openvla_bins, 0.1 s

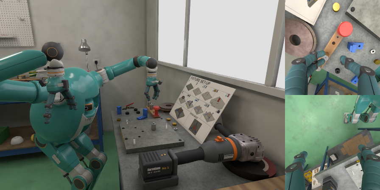R -323 70 710, 1 97 26, 26 -26 93, 126, tips 0 -75 146, 12 74 147, -12 74 147. L 64 20 1219, 2 97 26, -73 19 -65, 37, tips 0 28 145, 12 -26 147, -12 -27 146. Base. Camera 455, -1 -97 -26

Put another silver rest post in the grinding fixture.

128 128 128 128 128 128 255 128 128 128 128 128 128 128 128 128 129 130 137 128 128 128 76 128 128 128 128 128 128 128 128 128 128 128 128
